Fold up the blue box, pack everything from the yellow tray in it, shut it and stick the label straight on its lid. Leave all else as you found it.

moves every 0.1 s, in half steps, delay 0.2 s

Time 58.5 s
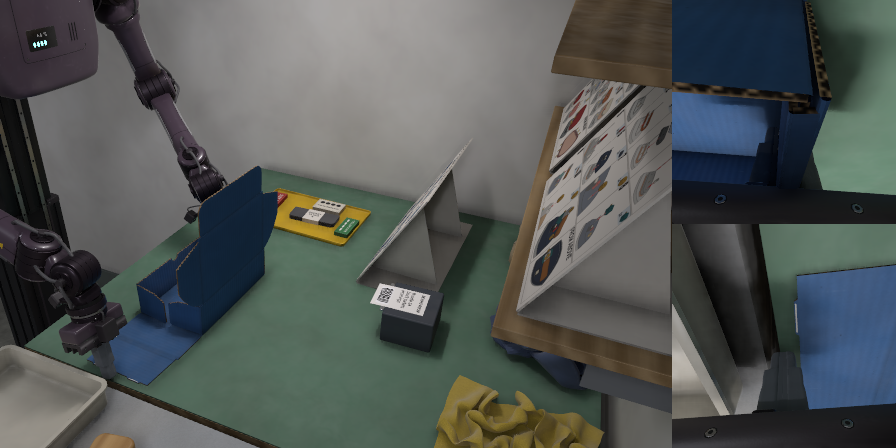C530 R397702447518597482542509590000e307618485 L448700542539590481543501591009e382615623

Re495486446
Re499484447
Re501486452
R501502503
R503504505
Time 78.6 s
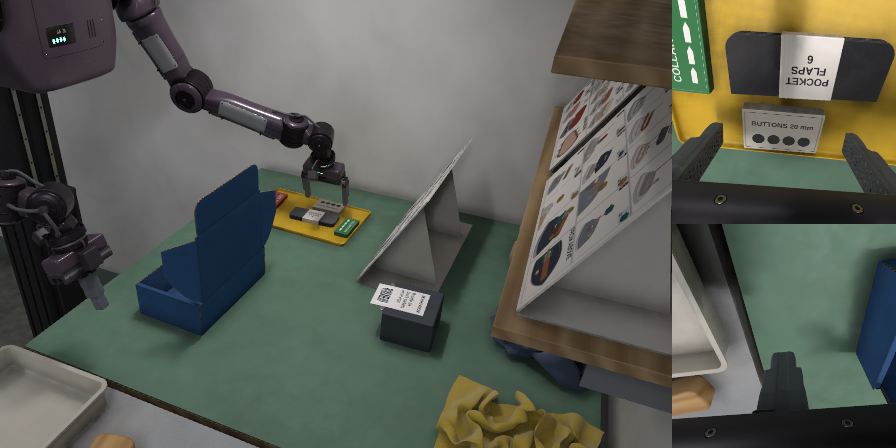C530 R393673463531594486542500591000e295613503 L499696617509597522408500539108e409612614

L499516504
L497504501
hold
L498498499500500500460
L498498499500500500460
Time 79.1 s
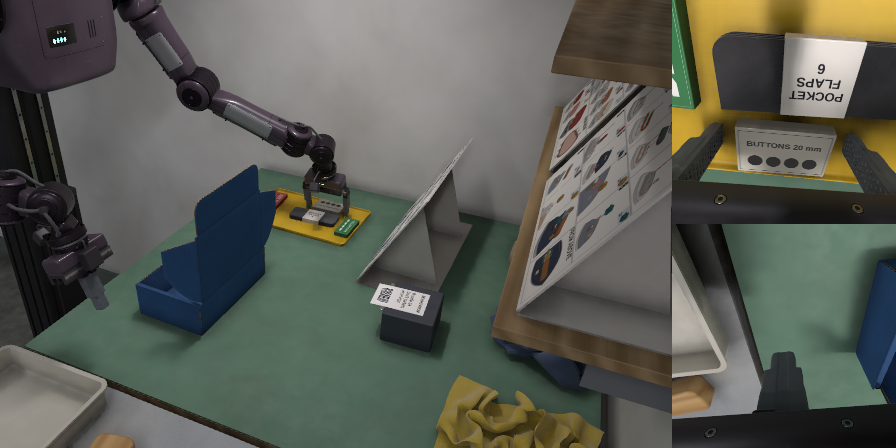C530 R393672463531594486542500591000e295613503 L500701618509597522407500538108e412611613

L498498499500500500460
hold
L496498501500500500460
L497496501500500500460
L496492499498502499490
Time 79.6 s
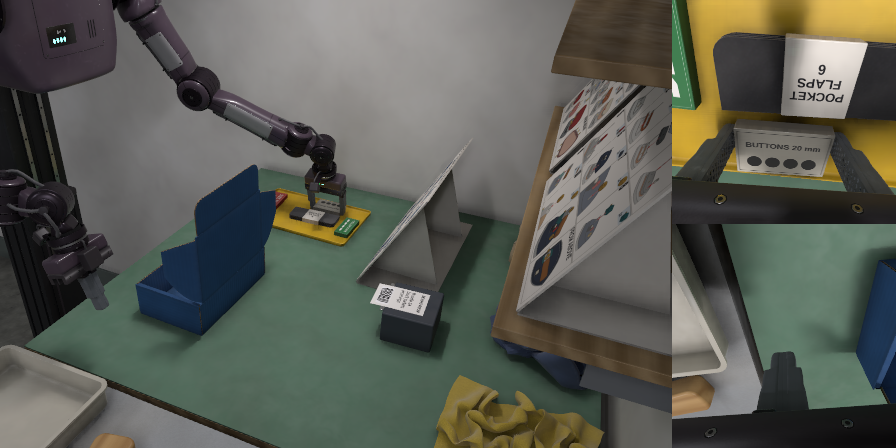C530 R393673463531594486542500591000e295613503 L500701618509597523407500538084e412611613

L493464489495506496490e472514516
L486436479494512494490
L473436472490520492500
L461454464490528492500
L451470456492534493500
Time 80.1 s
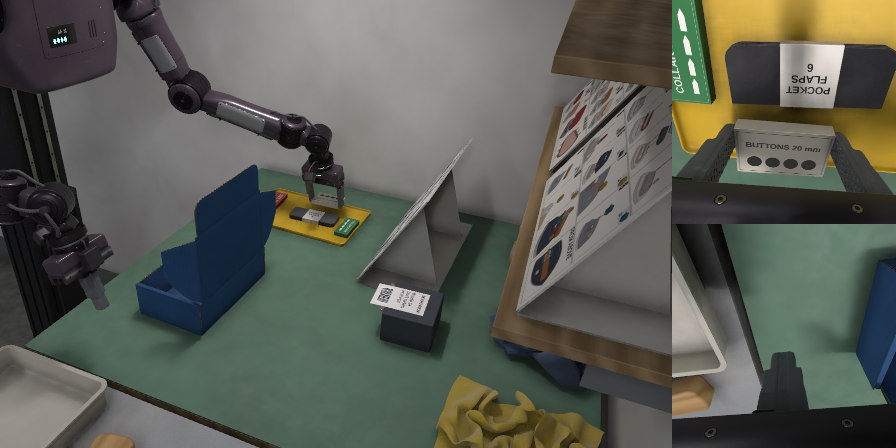C530 R393672463531594486542500591000e295613503 L497691614515598516412506546084e401616616

L445480450495536496500
L444486448497538497500
L442488447499538497500
L440486446499536497500
L440486446499536497500
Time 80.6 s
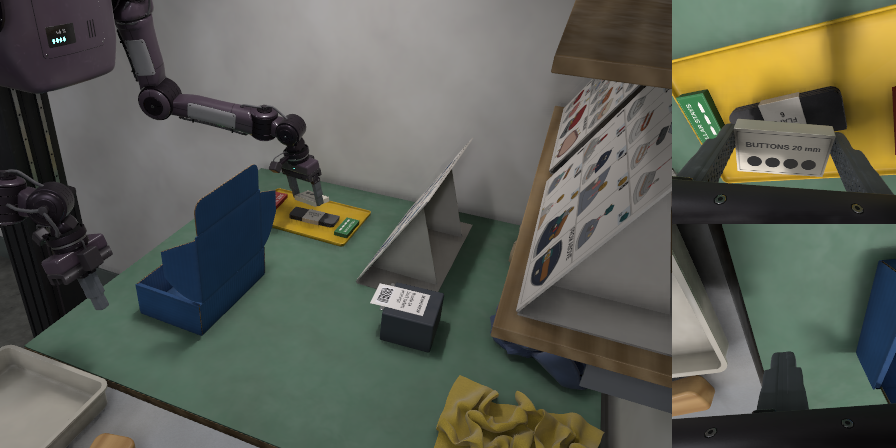C530 R393673463531594486542500591000e295613503 L483685600523597505433512573084e383620617

L442486447499536497500
L442486447499536497500
L442486447499536496500
L442488447499536496500
L442488445499538496500e475492525
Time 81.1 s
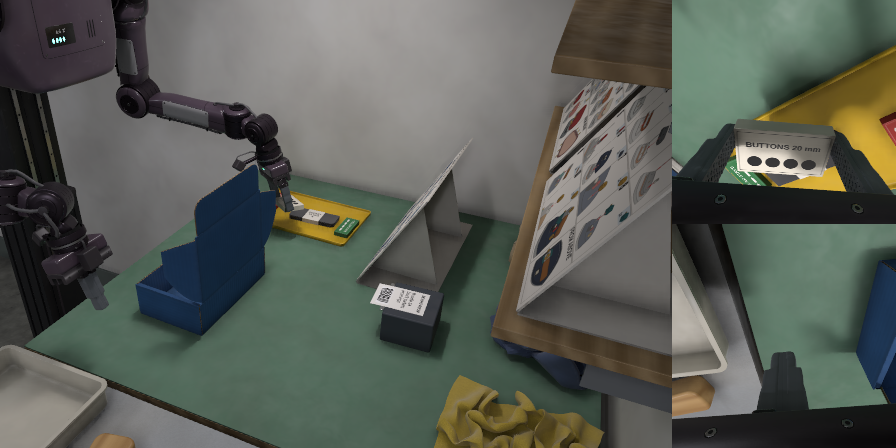C530 R393673463531594486542500591000e295613503 L467681585526596496463514592084e369619620

L445486444501538498500
L448488441501536498500
L454488434501536498500
L459490432501536498500
L465490429501536498500
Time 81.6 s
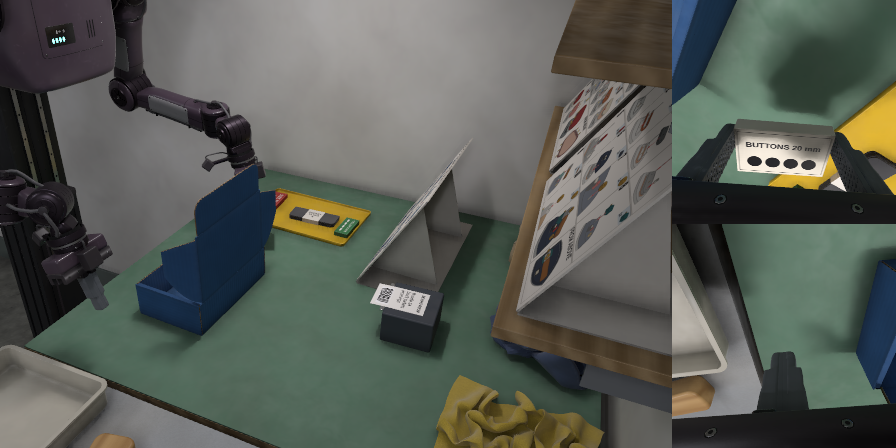C530 R393673463531594486542500591000e295613503 L452678569526596487498514599084e365617626

L465492429503536499500
L463494429503536499500
L463494429501536498500
L463494427501536498500
L459496419500526500500
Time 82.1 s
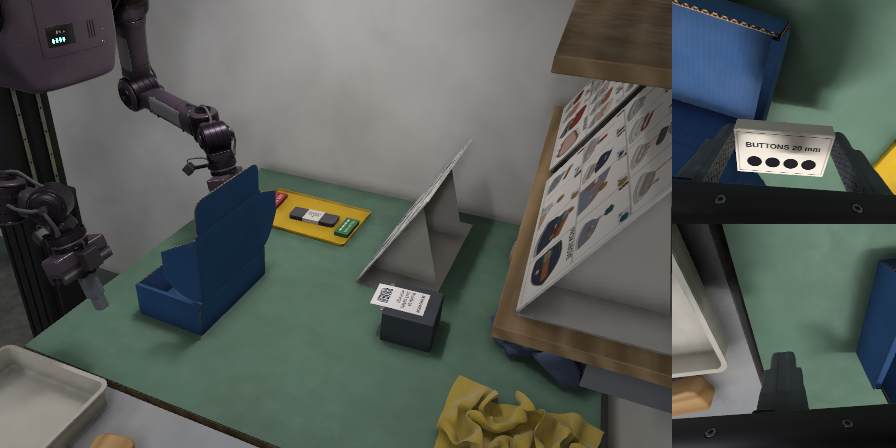C530 R393673463531594486542500591000e295613503 L442676548522596481532511594084e371618626

L457504414497516503500
L465534429501506503500
L474568451509498499500
L488588479515496494500
L496592499516496495500
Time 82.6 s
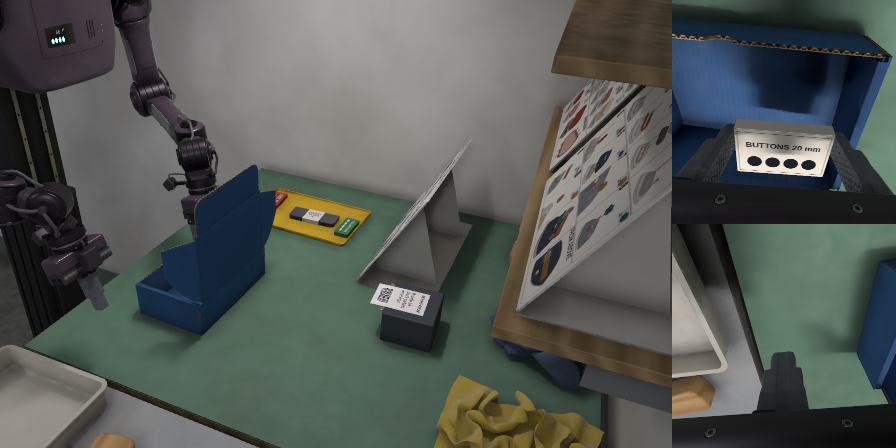C530 R393673463531594486542500591000e295613503 L433684528519596482544508589084e383619619

L500572506509496497500
L499546504
L497522501e511498493
hold
hold
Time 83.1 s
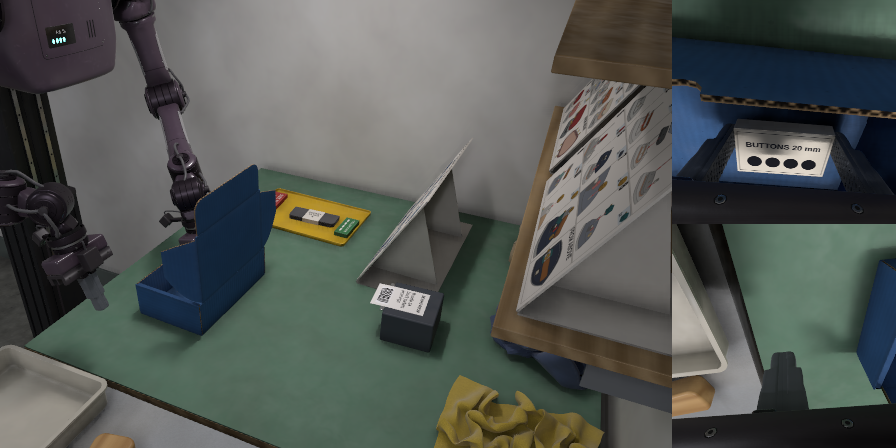C530 R393673463531594486542500591000e295613503 L432701528522597490542500591084e391619614

L499498504500500500500
L499498502500500500514
L499500502500500500510
hold
hold
L499490502
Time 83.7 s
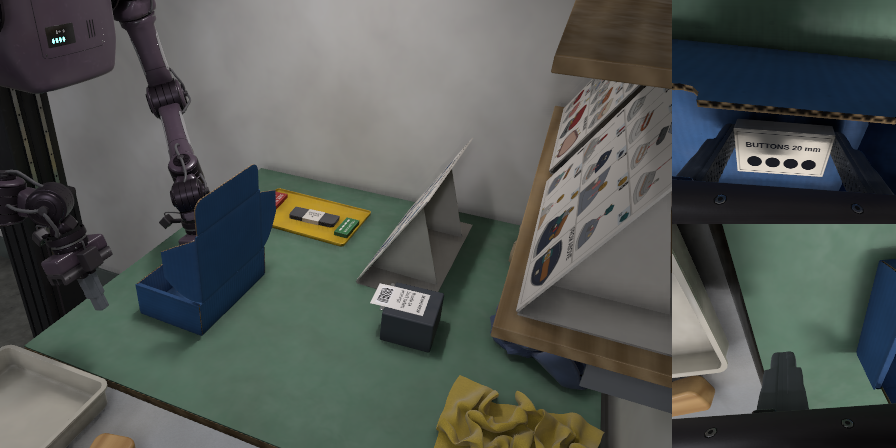C530 R393673463531594486542500591000e295613503 L433701528522597490542500591091e391619614

L499454502496502501500
L499416504491504503500
L504400514485504506500
L513408530484504505500
L532438557489500501500
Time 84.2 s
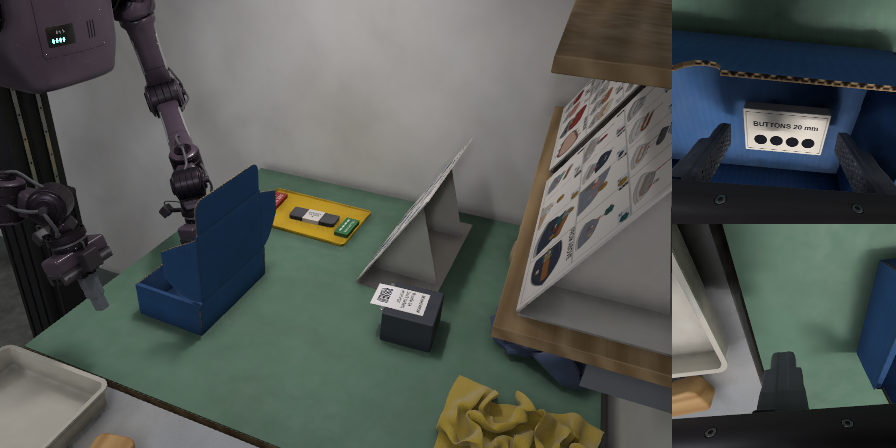C530 R393673463531594486542500591000e295613503 L433688528520597484544506590094e384619619

L545468580499496496486
L552488591504496495500
L553502594506496496500
L549516594509494497500
L547526594511494497500
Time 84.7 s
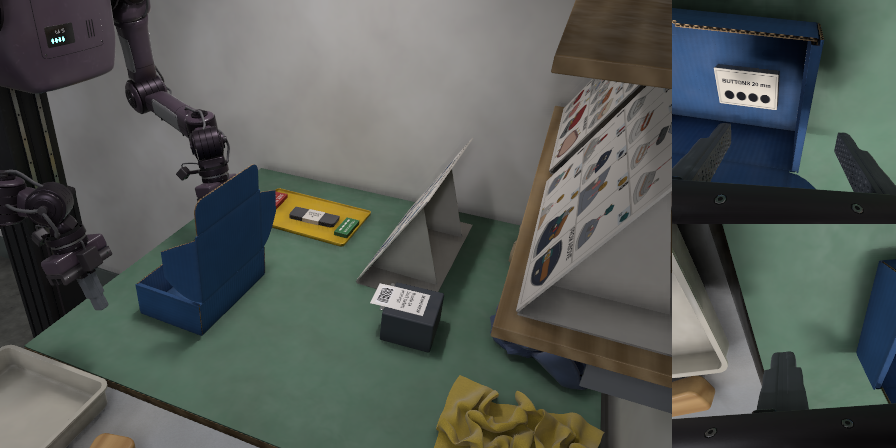C530 R393673463531594486542500591000e295613503 L444677547521596480543509590083e373618626

L544538588511496504500e515498507
L544544584512496508500
L551536580511496510500
L560524579509496509500
L565512576506498508500
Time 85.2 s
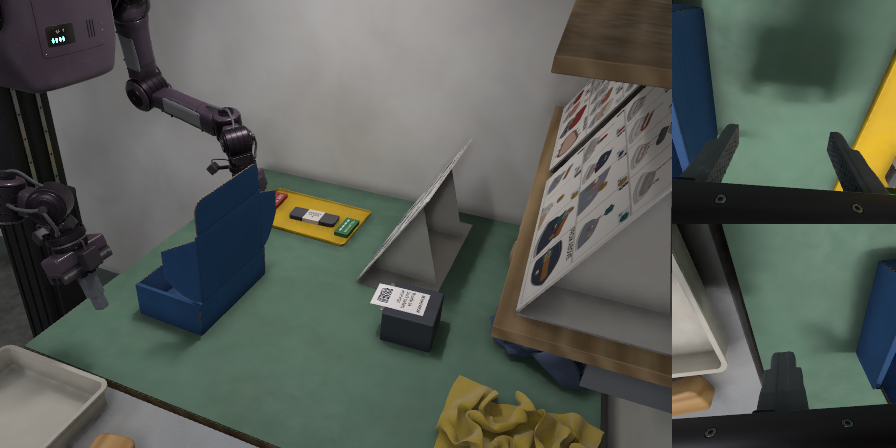C530 R393673463531594486542500591000e295613503 L459687573518598492538501592080e377618626

L570504576504498506500
L570500574505496504500
L572500575504496506500
L569500571506498508500
L565498566505498510500
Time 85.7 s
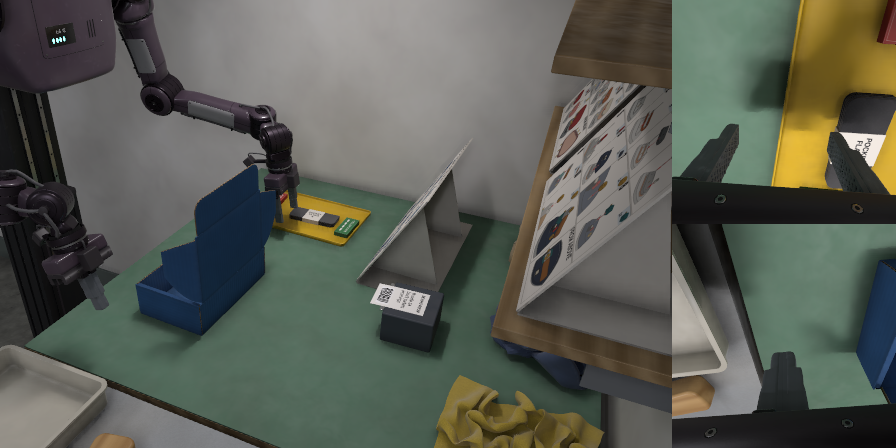C530 R393673463531594486542500591000e295613503 L476689592512599497536499593080e392617622

L549498550504498512500
L530498531503498516500
L512498515
L501496504
L496496501500500500500
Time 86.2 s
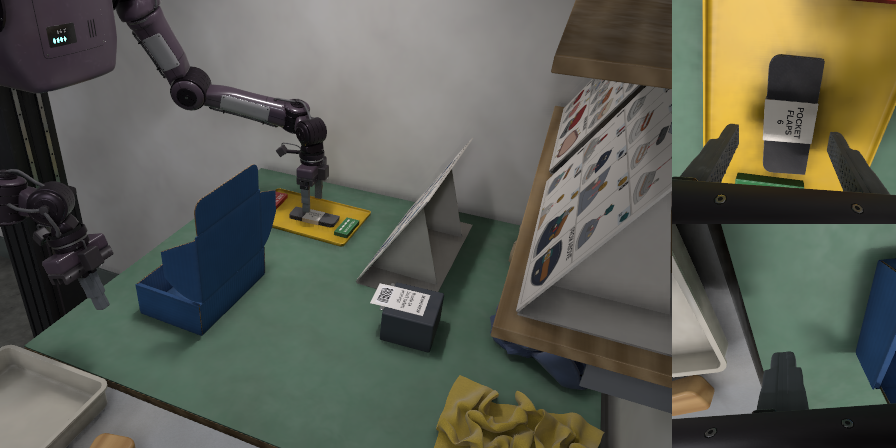C530 R393673463531594486542500591000e295613503 L490690606500600500535500594080e409612620

hold
hold
L498530499
L498560499500502500500
L497556501
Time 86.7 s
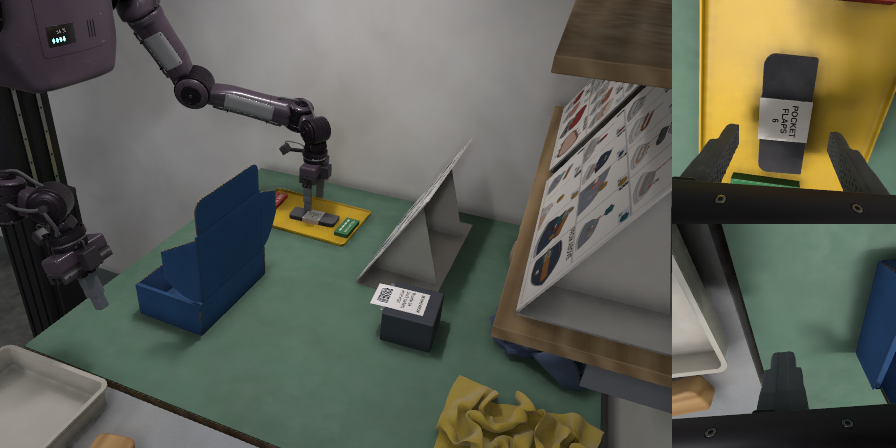C530 R393672463531594486542500591000e295613503 L490690606500600500535500594080e409611620

L497536501
L496518501
hold
L497498501
L497498501500500500460
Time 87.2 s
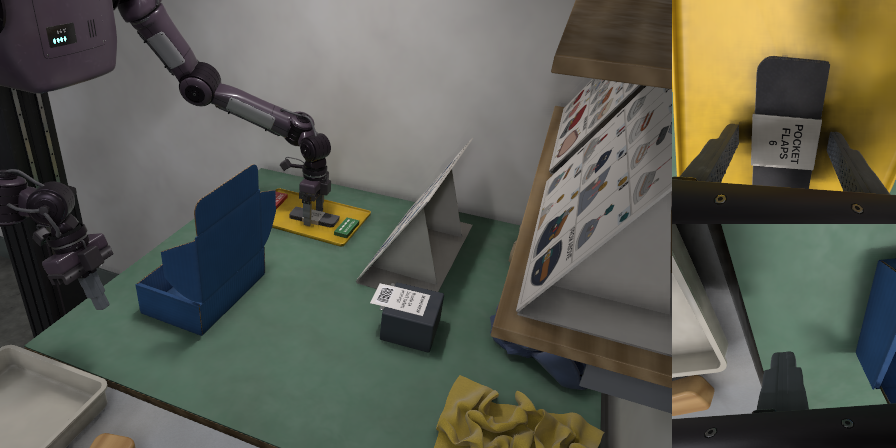C530 R393673463531594486542500591000e295613503 L490702606500600500536500593080e412610620

L498498499500500500460
L498498499500500500460
hold
L498498499500500500460
L498498499501500498460
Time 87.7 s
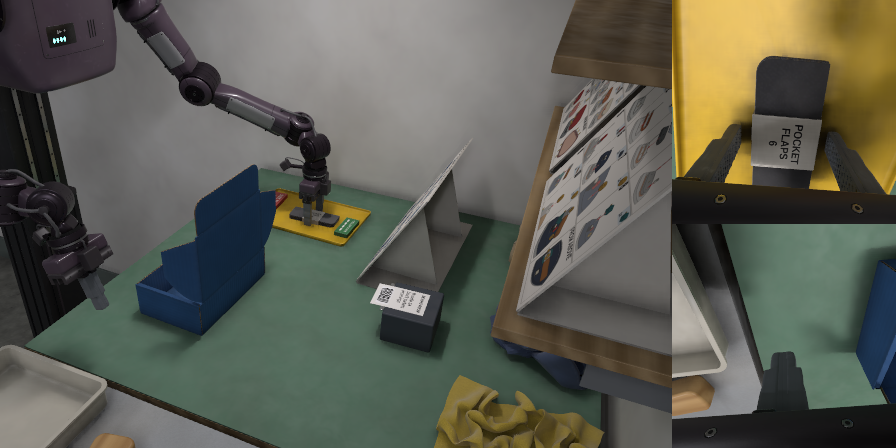C530 R393673463531594486542500591000e295613503 L490702606500600500536500593055e412610620

L497498501501500498490
L497498501500500500490
L496492499500500500490
L492456491499500496500
L483424482500502494500
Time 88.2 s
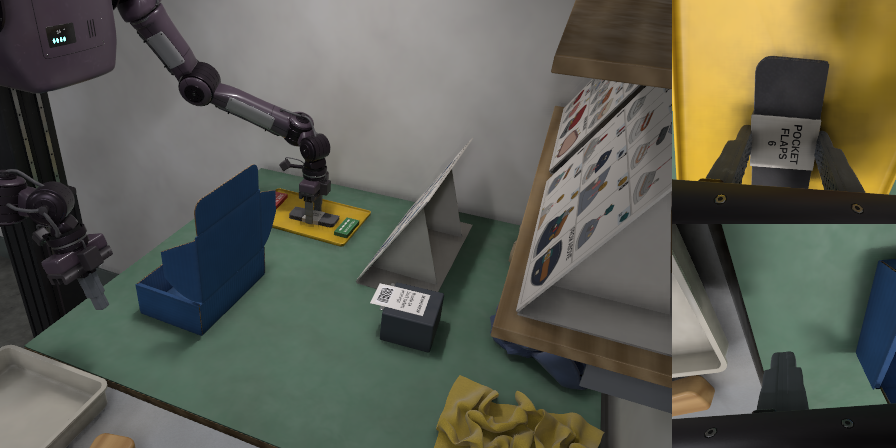C530 R393673463531594486542500591000e295613503 L490701606500600500536500593054e411610620

L458436463500504494500
L434468440499504496500
L423488426498506499500
L424496424
L425500427500504500500
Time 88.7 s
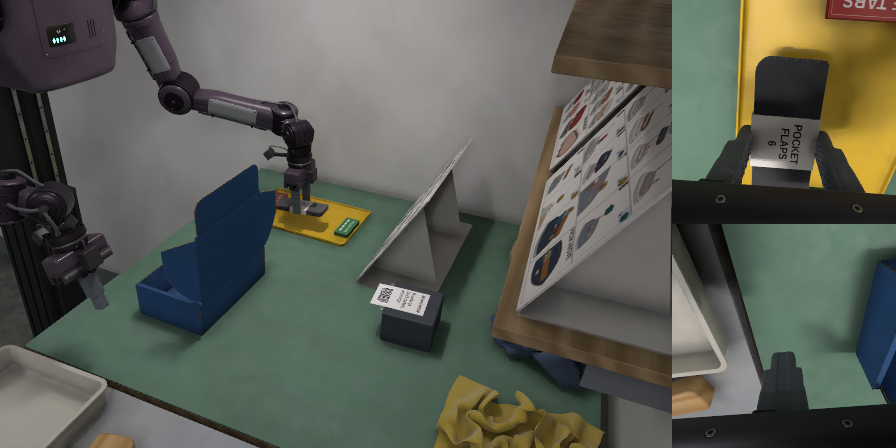C530 R393672463531594486542500591000e295613503 L475689591505600499539499592054e395617618

L423498426500506500500
L427490423496504499500
L433482423495502496500
L442468422494502494500
L451456418492500493500
